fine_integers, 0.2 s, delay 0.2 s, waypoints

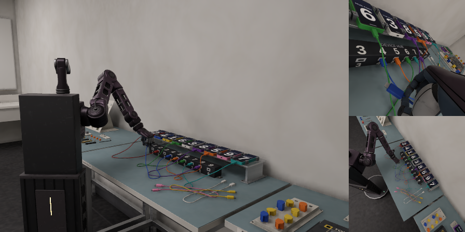R 252 -404 105, 1 -2 -100, -33 -94 2, 0, tips 15 32 90, 16 44 92, 5 38 53, -9 36 47, -18 35 43. Base. Camera -1390 -552 569, 99 0 -17, 0 -100 1
25214,-40424,10550,30793,-5202,224,0,1492,3156,9047,1597,4375,9168,507,3809,5267,-883,3565,4689,-1812,3472,4265,0,0,0

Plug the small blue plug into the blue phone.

25238,-40152,10669,30768,-5197,234,35,1686,4638,8153,1895,2978,8172,506,3762,5299,-902,3586,4656,-1754,3395,4326,620,-2738,447
